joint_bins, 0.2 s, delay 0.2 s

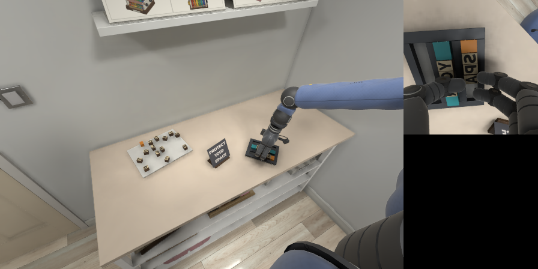R joints 94 72 -120 105 -57 -1 -11, 631 -543 32, 5 12 -99, -66 75 6, 15, tips 0 -20 159, 15 19 161, -15 15 159. Torso joints 785. Camera 133 -36 804, 67 -23 -70, -32 -95 0

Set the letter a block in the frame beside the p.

128 128 128 128 128 128 128 30 128 126 128 128 131 129 128 130 128 128
